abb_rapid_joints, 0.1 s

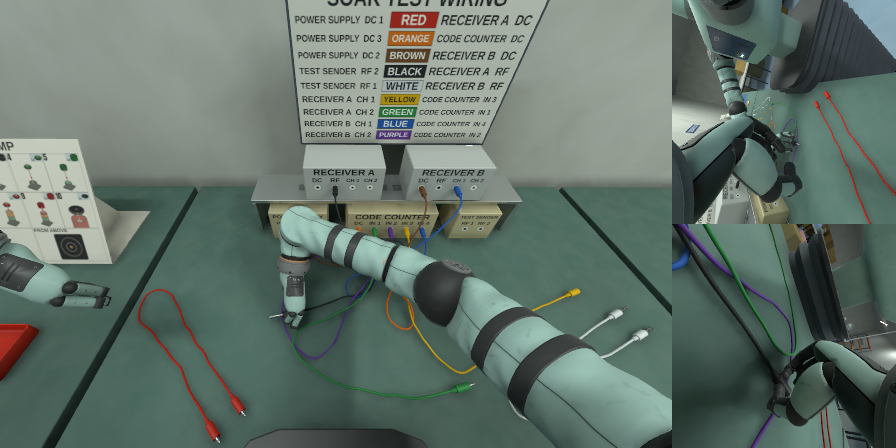R joints 72 2 -61 53 137 -119 -96, 389 106 2, -7 34 -94, -98 -19 0, 2, tips 15 27 90, 15 48 92, 6 36 55. L joints 49 122 -58 122 -43 68 38, 334 354 200, 32 -12 -94, 34 94 -1, 8, tips 15 -25 90, 14 -55 92, 5 -36 62. Torso joints 230. Base. Head 0 39. Camera 152 3 554, 68 0 -73, 0 -100 0
T_ROB_R: MoveAbsJ [71.8,2.1,-61.2,52.8,136.8,-119.0,-96.5], vmax, fine, tool0;
T_ROB_R: g_MoveTo 2.3;
T_ROB_R: Set_thumb [15.0,27.3,90.2];
T_ROB_R: Set_index [15.3,48.1,91.7];
T_ROB_R: Set_middle [5.7,36.3,55.3];
T_ROB_L: MoveAbsJ [49.3,121.6,-57.9,122.0,-43.3,68.1,37.9], vmax, fine, tool0;
T_ROB_L: g_MoveTo 8.2;
T_ROB_L: Set_thumb [14.6,-24.7,90.3];
T_ROB_L: Set_index [14.5,-54.7,91.7];
T_ROB_L: Set_middle [5.3,-36.5,62.5];
Set_torso [229.9];
Set_base [0.0,0.0,0.0];
Set_head [0.0,39.0];

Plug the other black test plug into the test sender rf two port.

T_ROB_R: MoveAbsJ [72.2,2.5,-61.2,53.7,137.5,-119.2,-95.6], vmax, fine, tool0;
T_ROB_R: g_MoveTo 0.0;
T_ROB_R: Set_thumb [15.6,34.1,87.8];
T_ROB_R: Set_index [16.5,41.6,88.0];
T_ROB_R: Set_middle [5.7,36.3,53.6];
T_ROB_L: g_MoveTo 8.7;
T_ROB_L: Set_thumb [14.4,-24.7,90.3];
T_ROB_L: Set_index [14.2,-54.4,91.6];
T_ROB_L: Set_middle [5.1,-37.0,62.4];
Set_base [0.0,-0.1,0.0];
